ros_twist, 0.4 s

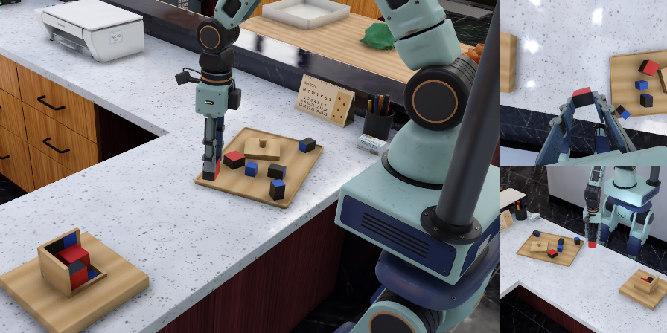R 458 90 160, 0 0 -100, 47 -88 0, 41. Base. Camera -278 881 793, 53 -67 -52, -75 -65 7

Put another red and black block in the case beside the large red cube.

twist: {linear: {x: 0.002, y: 0.163, z: 0.011}, angular: {x: 0.00, y: -0.02, z: 0.71}}
gripper: {position: 0.032}
cmd_vel: {linear: {x: 0.000, y: 0.000}, angular: {z: 0.000}}
